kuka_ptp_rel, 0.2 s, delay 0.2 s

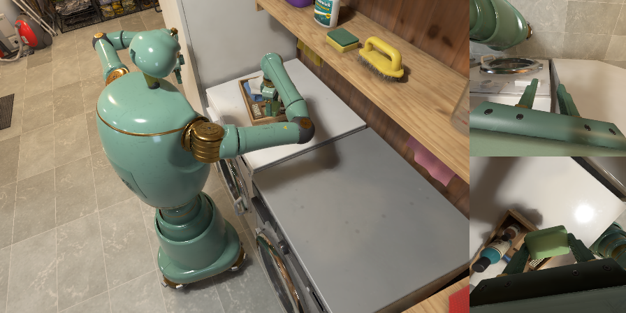R joints 84 35 -65 104 135 -140 9, 487 -162 972, -1 0 -100, -94 -35 1, 74. L joints 121 76 -108 130 131 -109 53, 378 327 975, 0 1 -100, 56 83 0, 39. Torso joints 278. Base. Camera -267 -780 1831, 41 50 -77, 68 -72 -10

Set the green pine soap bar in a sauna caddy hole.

R: PTP_REL {A1 -2.98, A2 -6.56, A3 2.51, A4 -8.40, A5 -5.98, A6 -1.25, A7 -14.79}
R: GRIP(64.2)
L: PTP_REL {A1 0.17, A2 -0.07, A3 0.05, A4 -0.03, A5 0.23, A6 -0.17, A7 0.11}
SET_torso({t1 -1.0})
